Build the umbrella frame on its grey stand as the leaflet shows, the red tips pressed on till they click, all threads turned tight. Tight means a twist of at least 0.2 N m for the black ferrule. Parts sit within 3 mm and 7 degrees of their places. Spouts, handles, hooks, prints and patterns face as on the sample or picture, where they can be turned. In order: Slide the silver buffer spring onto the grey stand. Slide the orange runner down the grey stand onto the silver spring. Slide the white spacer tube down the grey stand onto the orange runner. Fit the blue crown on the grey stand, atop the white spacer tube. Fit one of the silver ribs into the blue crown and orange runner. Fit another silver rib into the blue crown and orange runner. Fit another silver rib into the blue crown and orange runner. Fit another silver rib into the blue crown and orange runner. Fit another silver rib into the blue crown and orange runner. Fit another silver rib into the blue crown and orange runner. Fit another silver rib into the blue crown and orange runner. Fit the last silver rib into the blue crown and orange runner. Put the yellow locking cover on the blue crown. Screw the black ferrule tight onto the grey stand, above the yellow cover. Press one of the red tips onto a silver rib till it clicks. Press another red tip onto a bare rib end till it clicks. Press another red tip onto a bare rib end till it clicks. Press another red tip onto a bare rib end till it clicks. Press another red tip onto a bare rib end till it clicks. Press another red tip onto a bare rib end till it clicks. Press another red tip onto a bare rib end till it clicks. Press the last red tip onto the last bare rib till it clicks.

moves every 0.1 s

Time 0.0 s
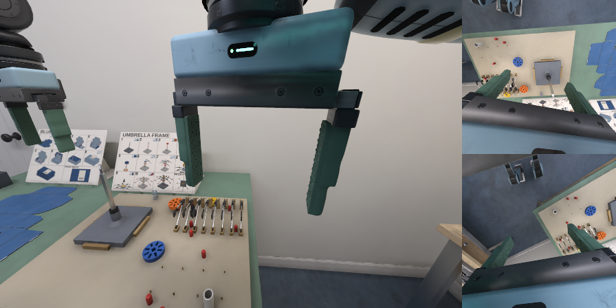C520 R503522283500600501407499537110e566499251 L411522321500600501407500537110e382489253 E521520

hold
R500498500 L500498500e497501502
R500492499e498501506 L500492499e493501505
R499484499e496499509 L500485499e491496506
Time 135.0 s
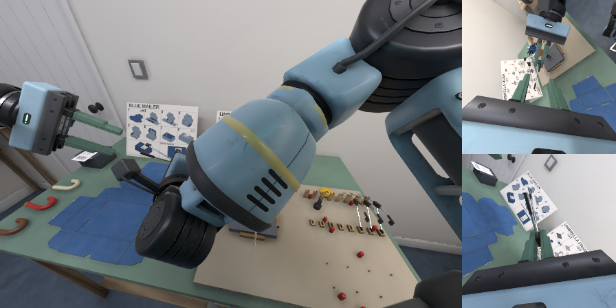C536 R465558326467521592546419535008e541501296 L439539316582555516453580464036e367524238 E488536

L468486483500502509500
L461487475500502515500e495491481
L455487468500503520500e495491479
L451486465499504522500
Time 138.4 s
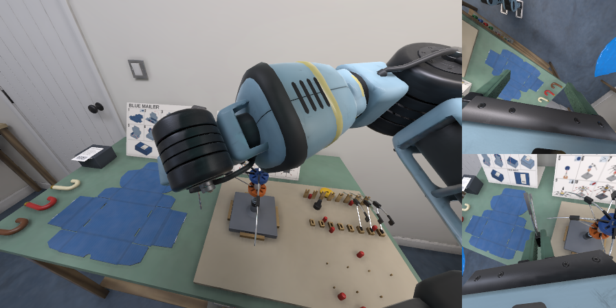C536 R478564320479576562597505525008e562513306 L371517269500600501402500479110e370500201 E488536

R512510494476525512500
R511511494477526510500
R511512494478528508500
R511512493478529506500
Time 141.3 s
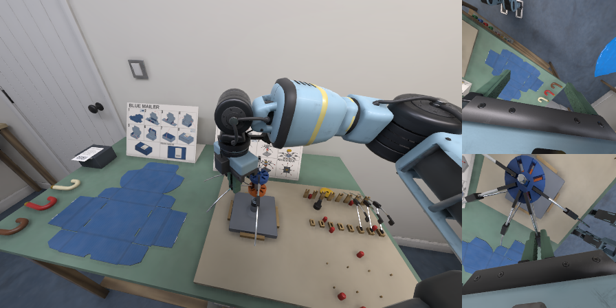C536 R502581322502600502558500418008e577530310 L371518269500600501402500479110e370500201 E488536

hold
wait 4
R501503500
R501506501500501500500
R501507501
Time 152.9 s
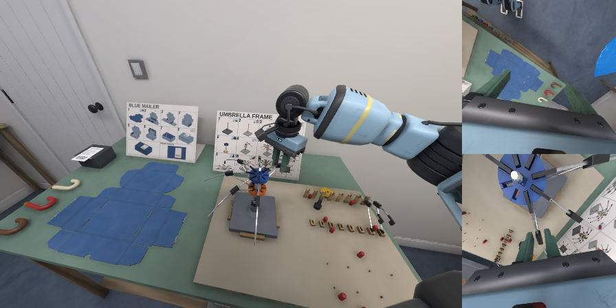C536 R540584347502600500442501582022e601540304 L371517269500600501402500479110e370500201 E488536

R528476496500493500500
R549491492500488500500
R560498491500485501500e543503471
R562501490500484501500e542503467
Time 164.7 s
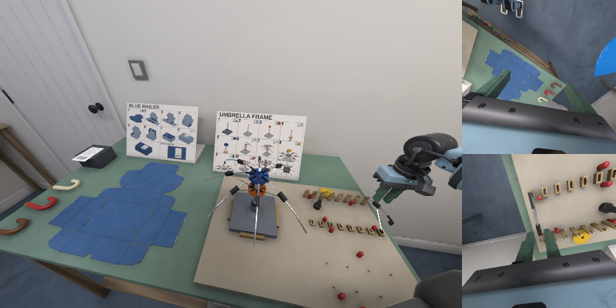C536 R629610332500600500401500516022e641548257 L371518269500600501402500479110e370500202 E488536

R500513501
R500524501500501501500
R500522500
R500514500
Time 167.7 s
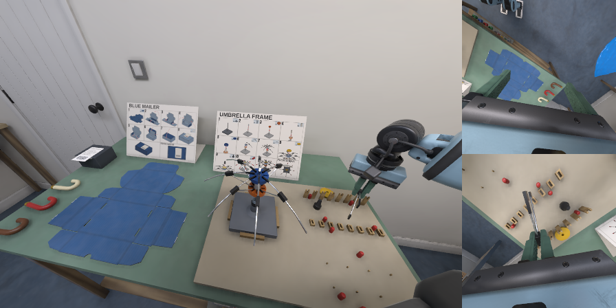C536 R601599332500600500426500568008e638549265 L371518269500600501402500479110e370500202 E488536

R446478497500533500500e485497528
R446478497499533500500e483495529
R446478497499532500500
R446478497500532500500
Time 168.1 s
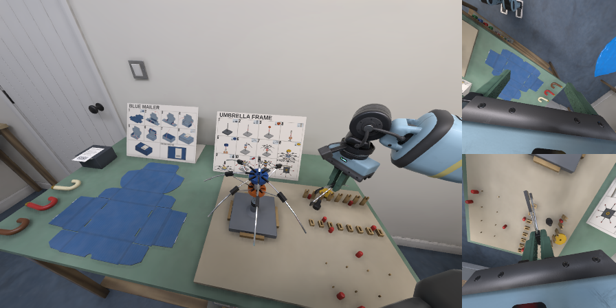C536 R576590331500600500467500594008e630548279 L371518270500600501402500479110e370500202 E488536

R447479497500532500500
R450480498500530500500
R455484498500526500500e471491528
R462490501500517500500
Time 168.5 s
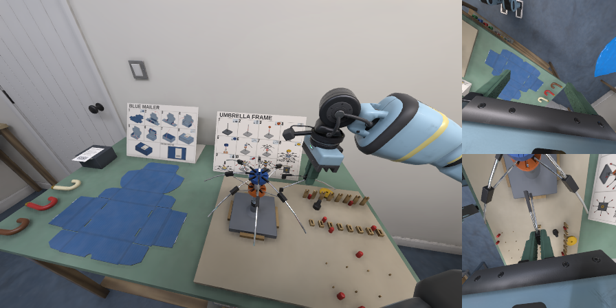C536 R554581330500600500511500599008e618545292 L371518270500600501402500479110e370500202 E488536

R469497502500508500500
R478501503
R485502503
R492501501
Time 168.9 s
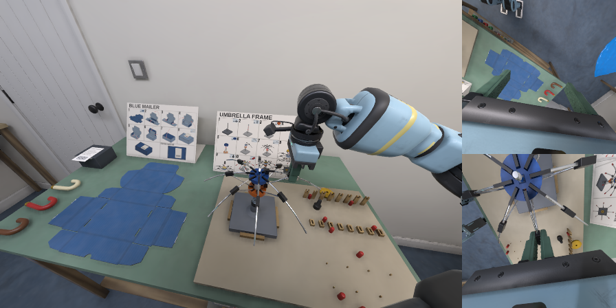C536 R544581331500600500518500598008e610545298 L371518270500600501402500479110e370500202 E488536

hold
hold
hold
hold
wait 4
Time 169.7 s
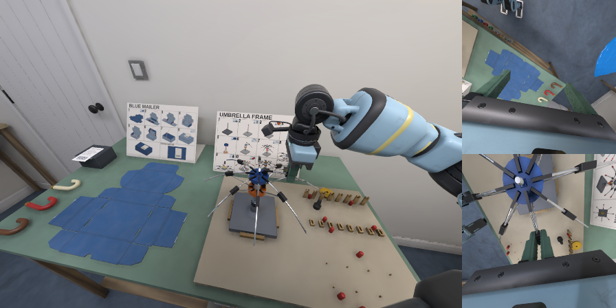C536 R543581331500600500517500598008e610545299 L371518270500600501402500479110e370500202 E488536

R501504499
R502507498
R502507498
R501508499
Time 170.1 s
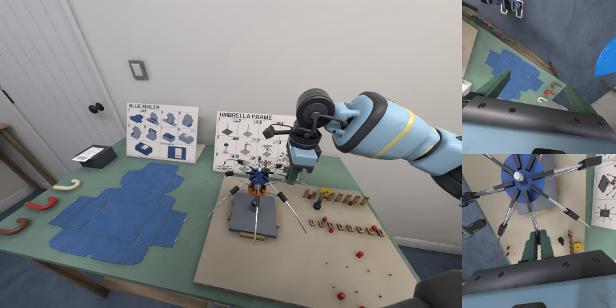C536 R543583331499600500518500598008e611546298 L371518270500600501402500479110e370500202 E488536

R500509500
R500509500
R501505500500499500500
hold
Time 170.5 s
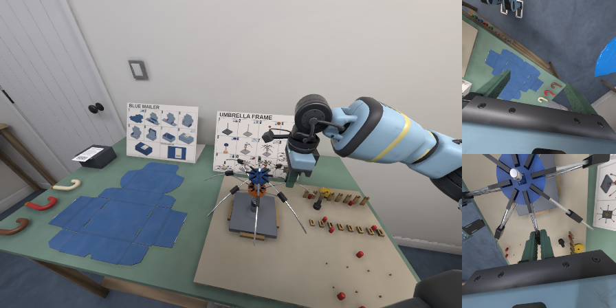C536 R543586331499600500517500599008e611547298 L371518270500600501402500479110e370500202 E488536

hold
R501501499500500499514
hold
R500500500
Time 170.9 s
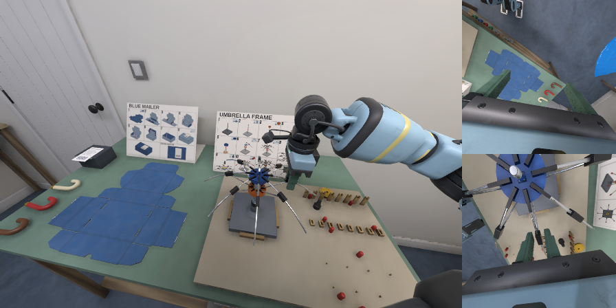C536 R543586330500600500517500599022e611547298 L371518270500600501402500479110e370500202 E488536

hold
hold
hold
hold
R501485501499501500500
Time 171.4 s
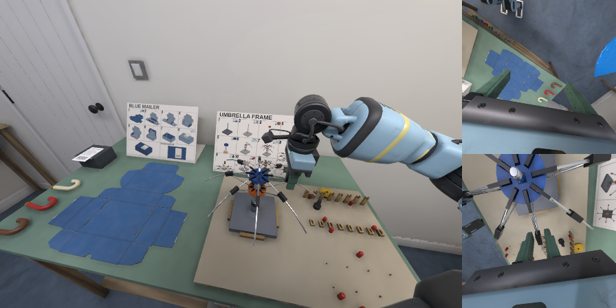C536 R543586330500600500517500599022e611547298 L371518270500600501402500479110e370500202 E488536

R506472503499503500500
R522476512499513500500
R540489521497524500500
R549499525496530500500
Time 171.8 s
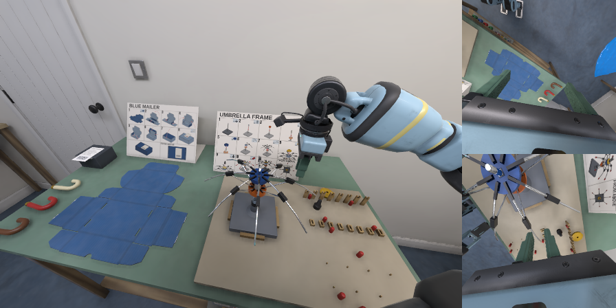C536 R553577336500600497536503593022e614544296 L371518270500600501402500479110e370500202 E488536

R550505526496531499540e516499487
R548513525495532498540e511501491
R545522524495533498540e508506493
R541532522496532497532
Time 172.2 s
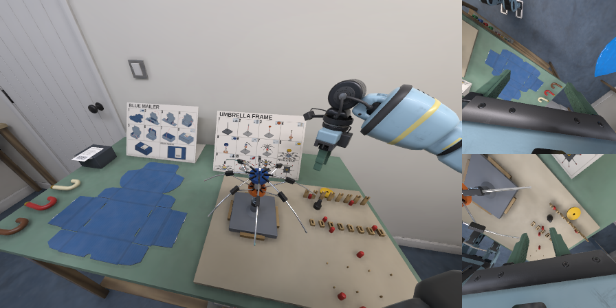C536 R574582346498599490576508565050e619545291 L371518269500600501402500479110e370500202 E488536

R537540520496532497500
R534545517496531496500
R531545517496530496500
R530544517496530495500
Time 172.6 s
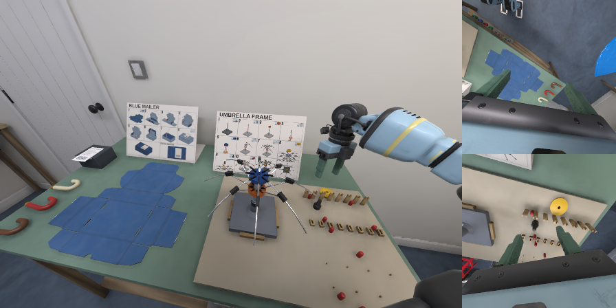C536 R590601354497599484597506522068e619551291 L371518270500600501402500479110e370500202 E488536

R529543516496528495500
R523537512496522496500
R517530508497516497500
R509522504499509498500
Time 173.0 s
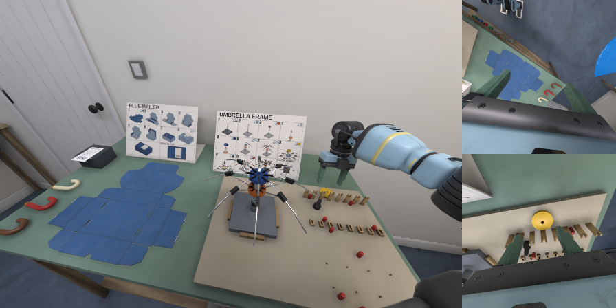C536 R601617359497598479599501486068e614557295 L371518270500600501402500479110e370500201 E488536

R503515500500504499500
R500507499
hold
hold
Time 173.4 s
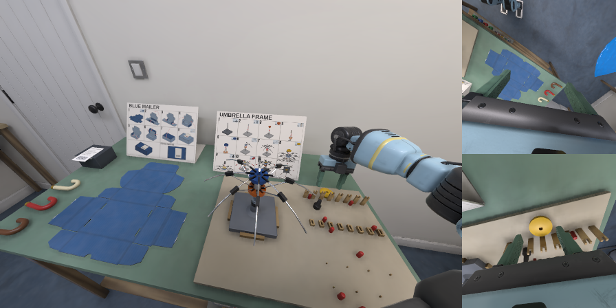C536 R602621359497598479599500483068e614558295 L371518270500600501402500479110e370500202 E488536

hold
hold
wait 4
R502511498
R503521496501500500500
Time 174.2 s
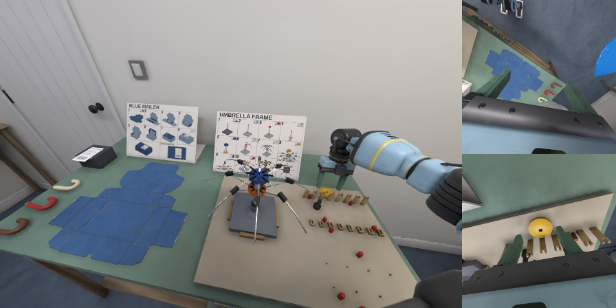C536 R602625358497598479599500483068e614559295 L371518270500600501402500479110e370500202 E488536

R503519497
R501511498
R499506499
R499505499
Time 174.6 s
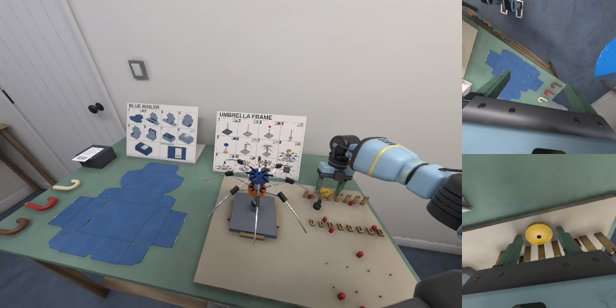C536 R603629357497598480599500483068e615561294 L371518270500600501402500479110e370500202 E488536

hold
hold
R500500500500500500478
hold
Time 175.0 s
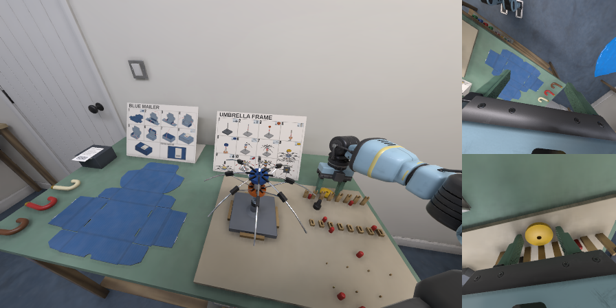C536 R603630357497598480599500483058e614562294 L371518270500600501402500479110e370500202 E488536

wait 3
R500500500500500500492
hold
hold
R500483500
R500465500
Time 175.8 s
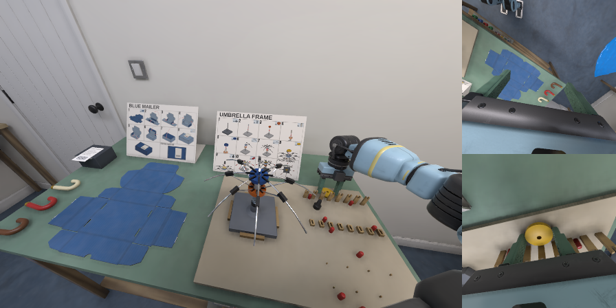C536 R602627357497598480599500483053e615561293 L371518270500600501402500479110e370500201 E488536

R500451499500499500500
R498446498e506477498
R490443497500495500500e504476498
R481444494500491500500
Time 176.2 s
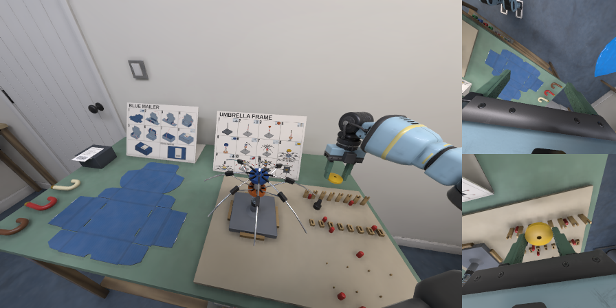C536 R600604357497598480599500487053e618551292 L371518269500600501402500479110e370500202 E488536

R475445492500489500500
R472447491500487500500e495478504
R468449490500486500500e492469505
R464453489500486500500e490464504
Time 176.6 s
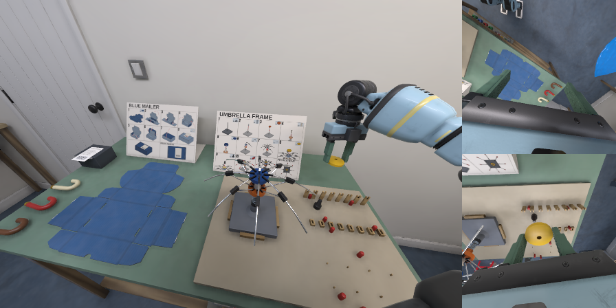C536 R588580353501598481600500505053e616541294 L371518269500600501402500479110e370500201 E488536

R456462487500486500500e487462505
R449475485500486500500e483464505 Le500500501
R445486484500486500500e480473507
R443495483499487500500e477486511
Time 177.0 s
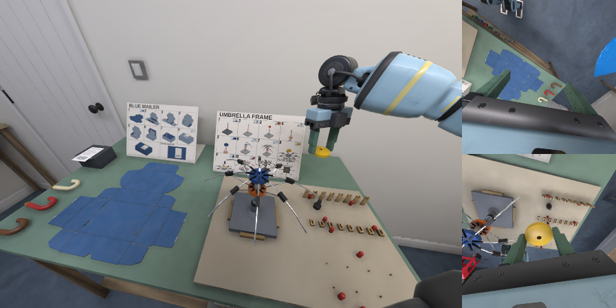C536 R570568348505598482597500524053e609526296 L371518270500600501402500479110e370500202 E488536

R441499483499488500500e473491514
R441500483500487500500e470491514
R442500483500487500500
R443501483499488500500
